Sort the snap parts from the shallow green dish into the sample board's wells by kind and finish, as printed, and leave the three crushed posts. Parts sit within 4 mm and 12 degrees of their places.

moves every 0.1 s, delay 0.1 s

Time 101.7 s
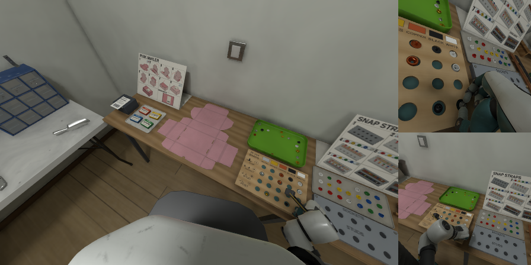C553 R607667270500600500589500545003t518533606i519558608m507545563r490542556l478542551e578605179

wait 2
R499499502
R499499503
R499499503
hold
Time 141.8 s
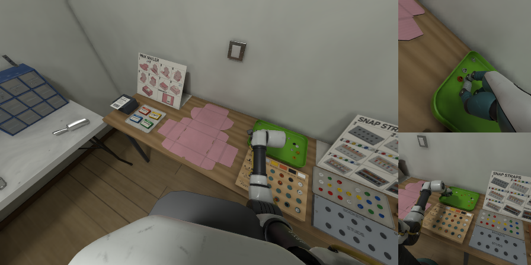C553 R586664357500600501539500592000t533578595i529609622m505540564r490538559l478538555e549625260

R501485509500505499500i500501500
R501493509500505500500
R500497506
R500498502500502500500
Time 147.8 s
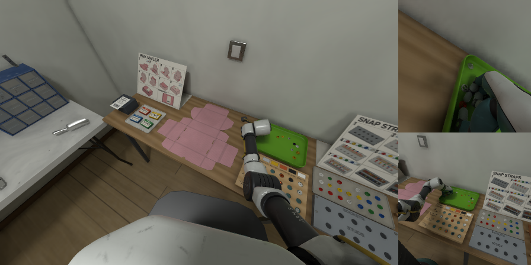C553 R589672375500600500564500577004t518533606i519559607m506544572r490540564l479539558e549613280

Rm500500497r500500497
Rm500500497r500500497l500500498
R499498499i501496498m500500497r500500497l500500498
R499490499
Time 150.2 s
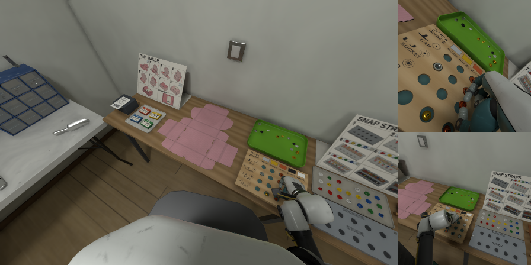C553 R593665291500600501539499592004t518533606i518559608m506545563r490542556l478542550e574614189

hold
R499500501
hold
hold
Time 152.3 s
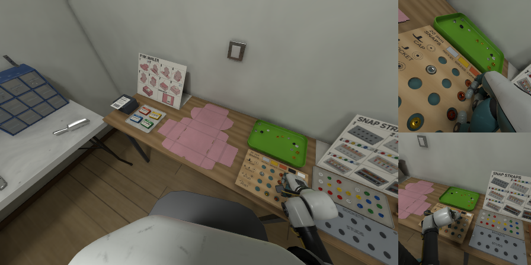C553 R598663296500600501536500593013t518527607i517567608m506544568r490541561l478540555e580613192

R537497544500493499500r500500502l501499504
R538498544501493499500m500500503r500500502
R538498544501493500500r500500502
R538498544500493500500r500500502
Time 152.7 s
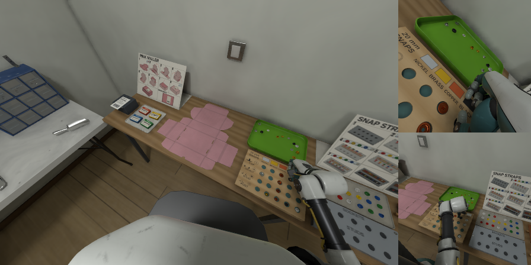C553 R614663313500600500527500596012t518527606i517567608m506543574r490540563l479539559e589614209

R537498543500493499500r500500502
R537498543501493499500r500500502
R536498541501493500500
R533499538500494499500
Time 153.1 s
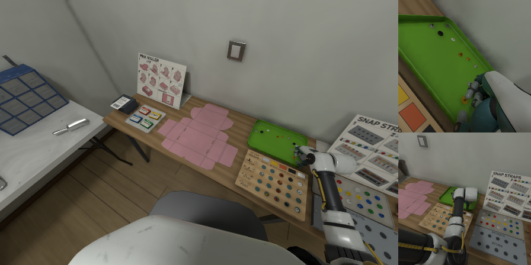C553 R630663331499600500517500599012t518528606i517567608m506543574r490540565l479539559e592615231

R527501532500495499500
R518504523500496499500
R512505514
R504503506
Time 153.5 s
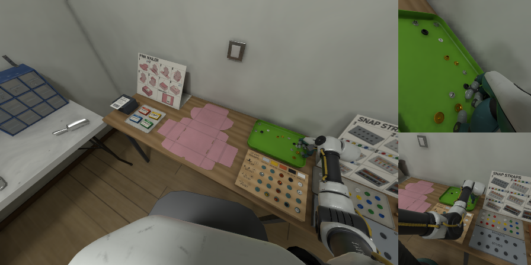C553 R640664343499600500510500600012t518528606i517567608m506543574r490540566l479539559e593610253

R501500501
hold
hold
hold
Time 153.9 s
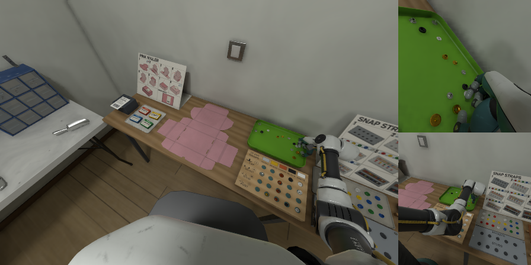C553 R641665344500600500510500600012t518528606i517567608m506543574r490540566l479539559e592609256

hold
hold
R498497498
hold
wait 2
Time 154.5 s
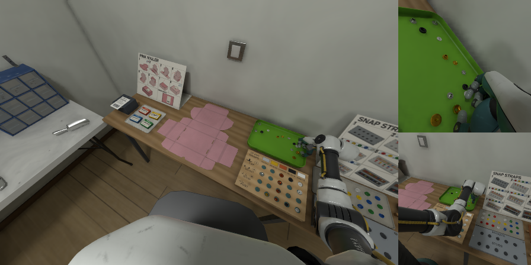C553 R641665344500600500510500600012t518528606i517567608m506543574r490540566l479539559e592609256

R499504498
R499509498
R499513498
R499512499
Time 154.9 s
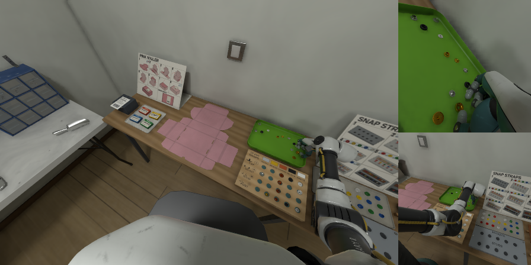C553 R641668343500600500510500600012t518528606i517567608m506543574r490540566l479539559e592609256

R499510499
R499506499
hold
R499499499
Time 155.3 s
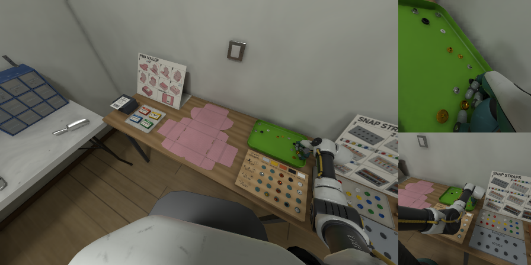C553 R641672343500600500510500600012t518528606i517566608m506543574r490540566l479539559e591609258

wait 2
Rt500505500i501495500
hold
R498499499
Ri500496500
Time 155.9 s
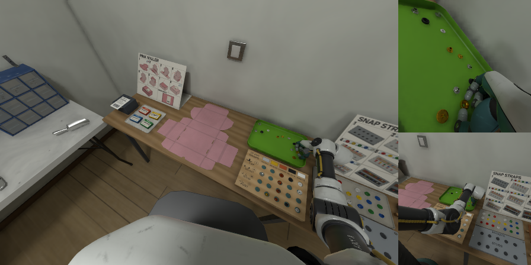C553 R641672343500600500510500600007t518531606i518563607m506543574r490540566l479539559e591609258

Rt500499499i500499499
R499499499t500500499i500498499m500500497r500500497l500501498
Rl501500497
Rt500503499i500497500m500500497r500500497
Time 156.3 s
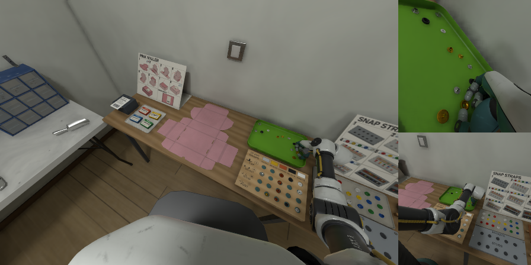C553 R641673343500600500510500600007t517531606i518562607m507543572r490540564l479539558e591609258

Rm500500497r500500497l500500498
Rm500500497r500500497l500500498
Rt500503499i500497499m500500497
R499498499m500500497r500501498l500501498
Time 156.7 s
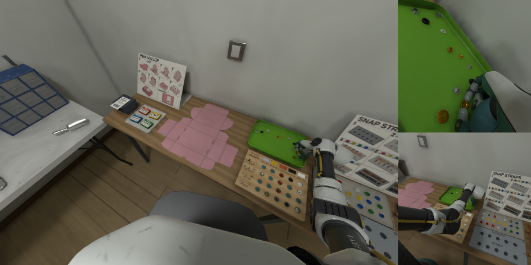C553 R641672343500600500510500600005t518532606i518561607m507543569r490540561l479539555e591609258

R499491499
R498482498
R491474494i501496499m500501499r499501498l500501499
R481473487500502500500
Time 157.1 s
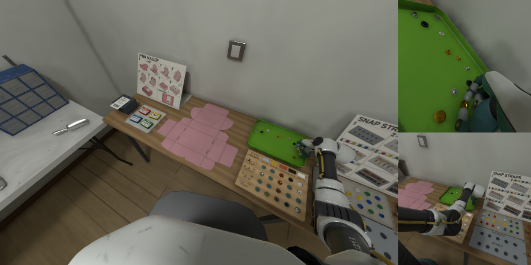C553 R641668343500600500510500599005t517532606i518561608m507544566r490541559l479540554e591610256

R468481477500503500500
R460491471500504500500
R455498468500505501500
R455499468500505501500
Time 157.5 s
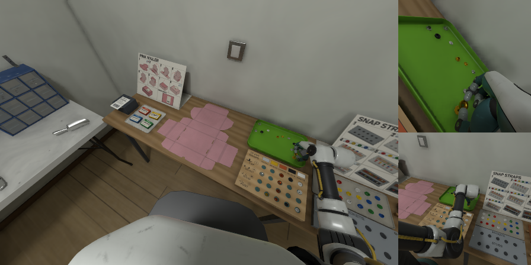C553 R628662334501600500515500599006t518532606i518561608m507544565r490542558l478541553e591615240

R455499468500504501500
R455499469500504501500
R455500469500505500500
R456500469500505500500
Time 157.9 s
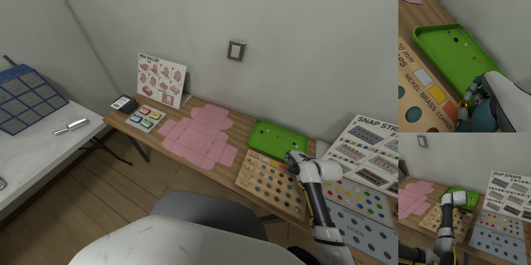C553 R610662321500600501521499598006t518532606i518561608m507544565r490542558l478541553e586619221

R458500470499504501500
R461500473499504501500
R467503478500503500500
R474507483500503500500
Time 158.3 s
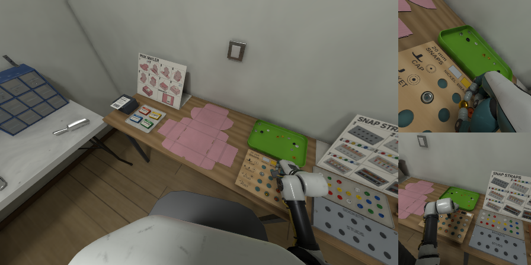C553 R594663309500600501528499596006t518532606i518561608m507544565r490542558l478541553e573623209

R485510491
R494510497
R499507500
hold
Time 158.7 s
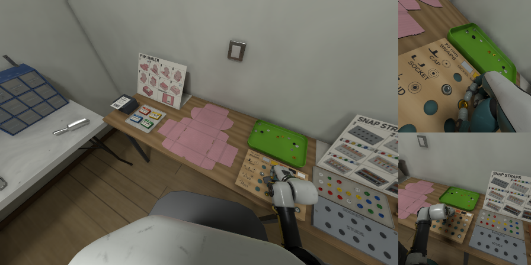C553 R589667305500600501529499596006t518532606i518561608m507544565r490542558l478541553e563625204

hold
hold
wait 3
R500500502
hold
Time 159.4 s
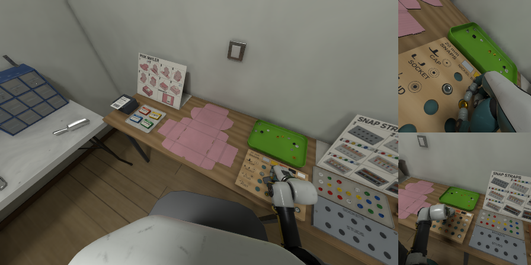C553 R589667305500600501529499596006t518532606i518561608m507544565r490542558l478541553e562625204

Rt501502499
hold
hold
Rt500501500i500498499
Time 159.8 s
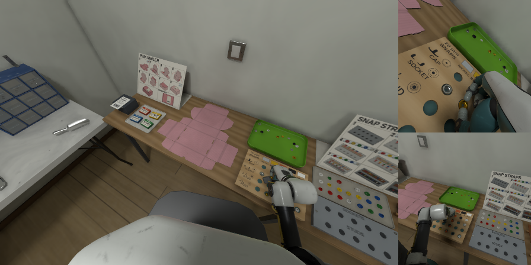C553 R589667305500600501529499596006t518532606i518561608m507544565r490542558l478541553e562626205

R500500501t499500500i500501500
Rt500498500i500503500
R500498501t499495501i499505500
R501492502
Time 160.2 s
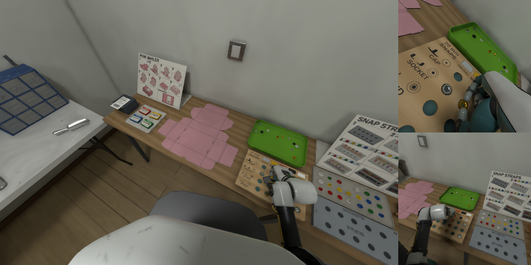C553 R589667305500600501529499596007t518531606i518562608m507544565r490542558l478541553e563626205

R505486505500499500500t500498499m500500501r500500501l500500501
R517486513500496500500t500500499i500501500m500499504r500500502l500500502
R529491522499494500500m500500506l500500503
R539495529499492500500m500500506r501497504l501498505
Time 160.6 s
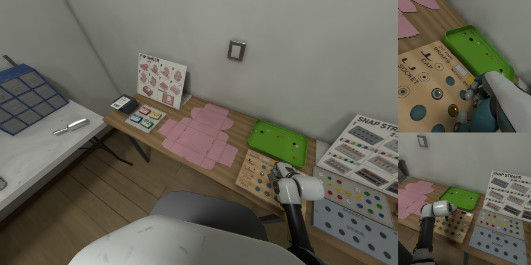C553 R594663309500600501526499597012t518528606i517566608m507544568r490542559l478541554e569624206

R543497531500492500500m500500505r501498504l501498503
R544498532501491500500l501499503
R543498531501492500500r500500502l500500502
R543498531501492499500r499500502
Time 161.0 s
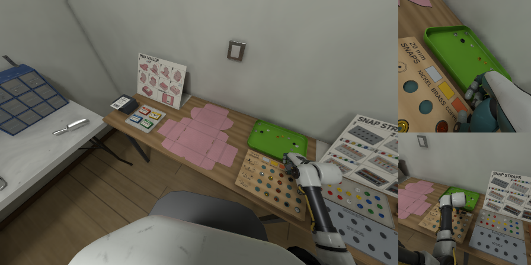C553 R611663321499600500514500599012t518528606i518566608m507544574r491540563l479539558e585619218

R542498530500492499500l500500501
R536499526500493499500
R530500522500494500500r500501501
R521503515501495500500
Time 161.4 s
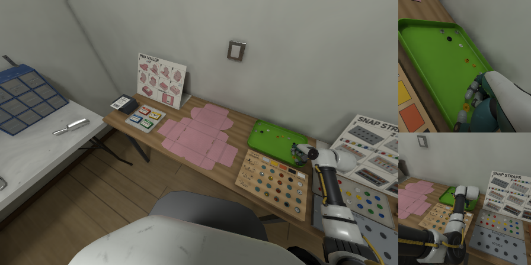C553 R628663333500600500503500600012t518528606i518566608m507544574r490540565l478539560e592615235

R512505510501497499500
R505504504
R501500501
hold
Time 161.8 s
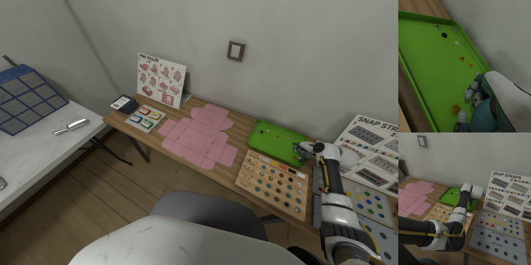C553 R633665336500600500500500600012t518528606i518566608m507544574r490540566l478539560e593613244

R499498499500500500500
hold
hold
R499504499
R499510498
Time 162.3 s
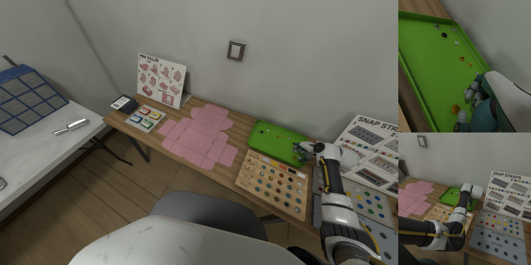C553 R633665336500600500500500600012t518528606i518566608m507544574r490540566l478539560e593612244

R498513498
R498512498
R499510499
R499506500
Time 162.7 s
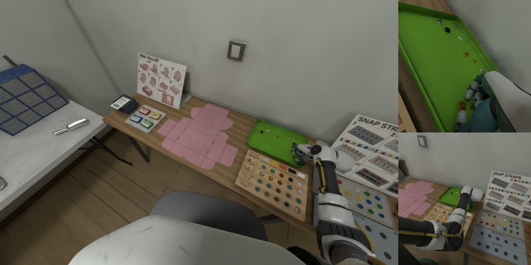C553 R633671336500600500500500600012t518528606i518566608m507544574r490540566l478539560e592613245

R499502500
hold
hold
Rt500505500i500496500
hold
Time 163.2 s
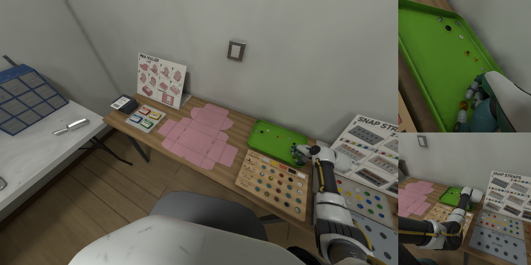C553 R633672336500600500500500600012t518528606i518566607m507544574r490540566l478539560e591614246

Ri500496500
Ri501496501
Rt500498500i500499500
Rt500501499i500497499m500500498r500500498l501500498
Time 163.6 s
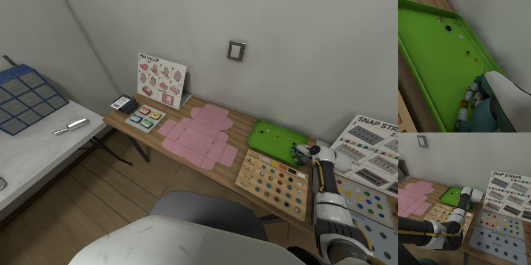C553 R633672336500600500500500600006t517532607i518562608m507544574r490540566l478539560e591614246

Rt500502498i500498498m500500497r500500497
Rt500504498i500497499m500500497l501500497
Rm500500497r500500497
Rm500500497r500500497l500500498
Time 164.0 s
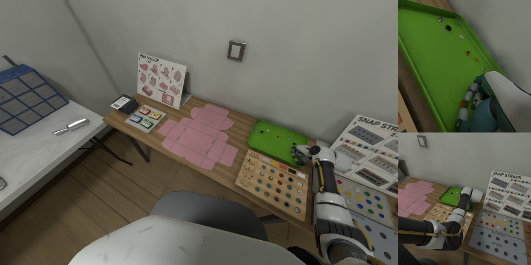C553 R633672336500600500500500600005t517532605i518561607m507544571r490540563l479539557e591614246

Ri501496499m500500497l500500498
R499498499m500500497r500501497l500500498
R499491499
R497482499m500501498l500501498
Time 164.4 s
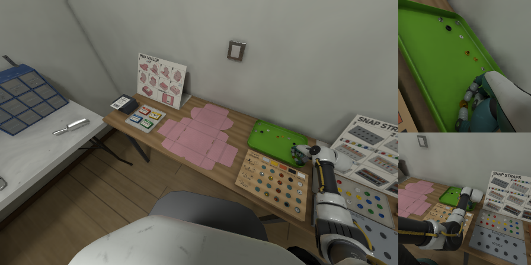C553 R633672336500600500500500600005t518532606i518561607m507544567r490541560l479539555e591614245

R489474495500502500500
R478474488500505500500m500501498r500501498
R465482480500508500500t501503499m500500498l500501498
R455492476500509500500
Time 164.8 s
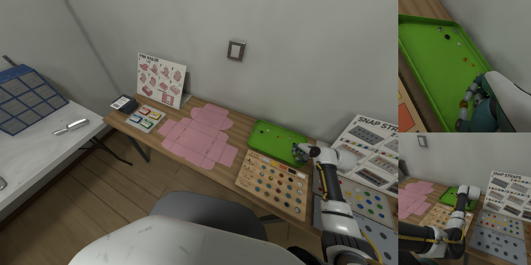C553 R627663332500600500504500600005t518533606i518561608m507545565r490541558l478540553e592614238

R451498474500510500500i500495498m500500498r500501498
R451499474500510500500
R453500475500510500500
R456501477500509501500t500502498i501497498m500500501r499500501
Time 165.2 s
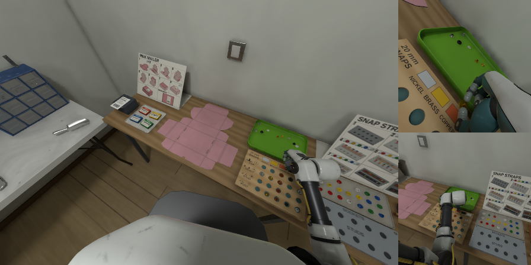C553 R608662322501600501518499598005t518532606i518560608m507545563r490542556l478541551e584620223

R463503481499508501500
R472506486499506500500
R483509493
R493511497500501500500m500500501r500500501l501500501
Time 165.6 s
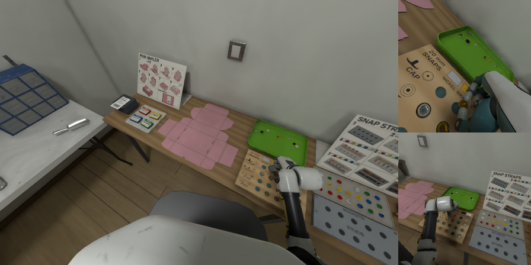C553 R595664315500600501529499596005t518532606i518561607m507545564r489542557l478541551e569626215

R499507500
hold
hold
hold
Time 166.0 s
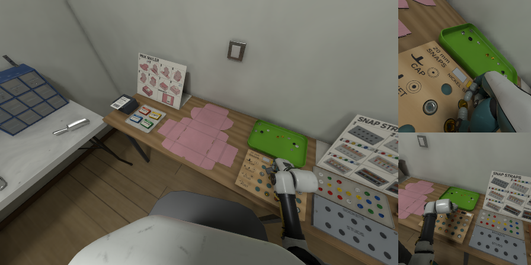C553 R594667314500600501529499596005t518532606i518561607m507545565r490542558l479541552e566627214

R499499501t500501499i500498499
Rt500500501i500499500
Rt500498500i500502500
R500498501t500496500i500503500
R502492502
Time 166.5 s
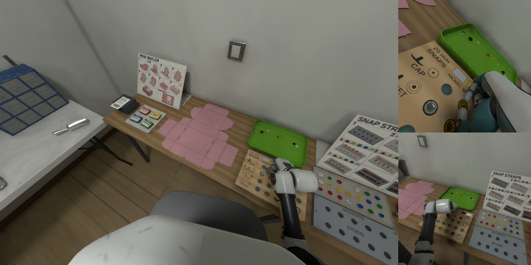C553 R594667314500600501529499596007t518531606i518562607m507545565r490542558l479541552e566627214

R505486505i500502500m500499504r500500502l500499502
R516486514500498500500t499500500i499502500m500500506r500501503l500500503
R527491523499496500500m500500506r500498506l500499503
R537495531499495500500m500500505
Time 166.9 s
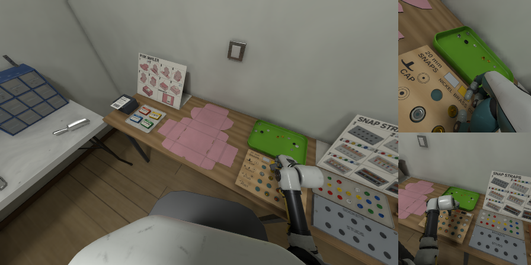C553 R597664317500600501528499596010t518529606i518564607m507544568r490542560l478540554e571626217

R540497534500494500500m500499504l500500502
R541498535501494500500r500500502l500500502
R540498535501494500500r500500502
R540498534500495499500l500500502
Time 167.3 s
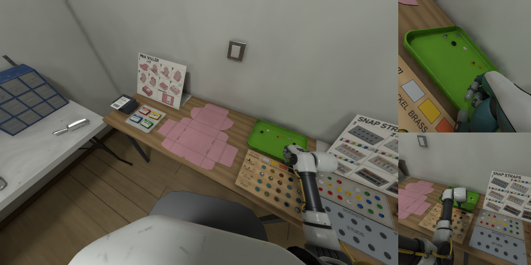C553 R615663332499600500519500598010t517529606i517565607m507543574r490540565l478540557e582621231

R539498532500495499500l501500501
R534499528501495499500l501500501
R528500523501496499500
R519503517500497499500l500499501
